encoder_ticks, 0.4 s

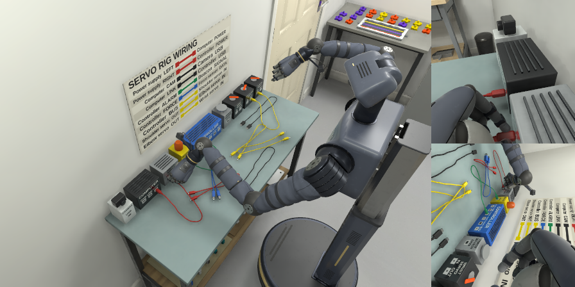R joints 104 86 -96 120 -70 46 105, 496 -300 273, 66 -3 -75, 2 100 -2, 9, tips 15 30 124, 15 64 126, 6 43 74, -10 40 66, -21 38 59. L joints 32 9 -15 81 -27 -95 110, 645 325 45, 49 5 -87, 12 -99 1, 0, tips 10 -36 123, 16 -57 125, 6 -45 62, -10 -43 56, -22 -42 51. Torso joints 704. Base. Camera -1 913 1172, 39 -56 -73, -82 -57 0
3236,3030,953,3410,1246,2568,3243,9,15,30,124,15,64,126,6,43,74,-10,40,66,-21,38,59,2415,2156,1882,2969,1736,964,3303,0,10,-36,123,16,-57,125,6,-45,62,-10,-43,56,-22,-42,51,704,0,0,2048

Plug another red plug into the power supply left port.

3236,3030,953,3409,1247,2569,3242,9,15,29,124,15,64,126,6,44,74,-10,40,66,-21,38,59,2387,2192,1864,3023,1780,978,3280,0,22,-64,110,22,-29,111,6,-45,62,-10,-43,56,-21,-42,51,704,0,0,2047
